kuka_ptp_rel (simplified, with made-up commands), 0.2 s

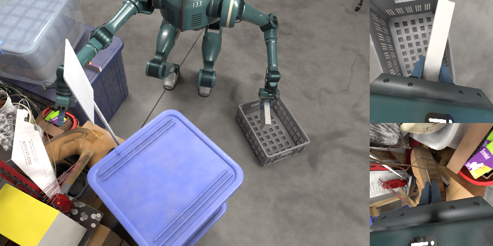R joints 75 25 -31 40 -144 63 67, 768 -378 656, 71 -6 -70, -66 -41 -63, 4. L joints -46 38 24 97 -129 45 -6, 219 524 275, 35 6 -93, 19 -98 1, 33. Torso joints 9. Camera 1244 249 1703, -49 -10 -87, -22 97 1

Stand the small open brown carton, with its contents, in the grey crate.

R: PTP_REL {A1 2.74, A2 -2.17, A3 -2.06, A4 -5.86, A5 0.92, A6 -2.63, A7 -0.86}
R: GRIP(5.7)
L: GRIP(27.9)
